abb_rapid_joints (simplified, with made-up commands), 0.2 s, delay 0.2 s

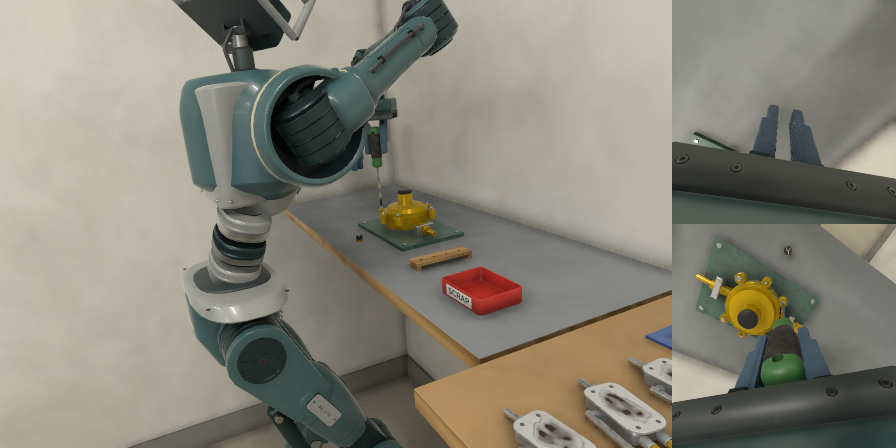R joints 118 -8 -101 80 -60 80 47, 374 131 216, 1 1 -100, -60 80 0, 32. L joints 92 68 -90 94 91 -92 131, 463 401 130, 0 0 -100, 96 27 0, 15. Torso joints 399. Base. Camera -234 -866 380, 41 87 -29, 88 -45 -11
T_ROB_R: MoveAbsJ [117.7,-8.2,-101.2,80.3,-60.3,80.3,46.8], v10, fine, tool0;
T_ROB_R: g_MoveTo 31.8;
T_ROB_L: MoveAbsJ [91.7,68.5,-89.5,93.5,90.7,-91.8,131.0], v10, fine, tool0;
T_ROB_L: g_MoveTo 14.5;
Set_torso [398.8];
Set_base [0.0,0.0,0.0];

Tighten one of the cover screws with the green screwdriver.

T_ROB_R: MoveAbsJ [112.2,-7.9,-95.7,79.2,-66.0,85.7,-5.1], v150, fine, tool0;
T_ROB_R: g_MoveTo 0.0;
T_ROB_L: MoveAbsJ [91.6,68.5,-89.6,93.5,90.7,-91.7,130.9], v10, fine, tool0;
